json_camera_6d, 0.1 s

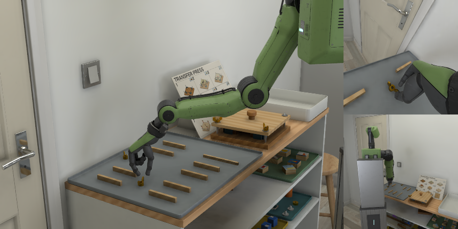R -97 192 1728, 11 98 19, -98 7 18, 7, tips 15 31 125, 16 62 125, 6 44 74, -10 40 66. Base. Camera 766, -2 -95 -31
{"arm": {"position": [-0.097, 0.192, 1.728], "rotation": [-0.163, 0.209, -0.964, -0.981, 0.072, 0.181], "gripper": 0.007, "thumb": [0.015, 0.031, 0.125], "index": [0.016, 0.062, 0.125], "middle": [0.006, 0.044, 0.074], "ring": [-0.010, 0.040, 0.066]}, "base": [0.000, 0.000, 0.000]}

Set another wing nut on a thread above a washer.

{"arm": {"position": [-0.099, 0.199, 1.731], "rotation": [-0.163, 0.209, -0.964, -0.981, 0.071, 0.181], "gripper": 0.008, "thumb": [0.015, 0.031, 0.125], "index": [0.015, 0.063, 0.125], "middle": [0.006, 0.044, 0.074], "ring": [-0.010, 0.040, 0.066]}, "base": [0.000, 0.000, 0.000]}
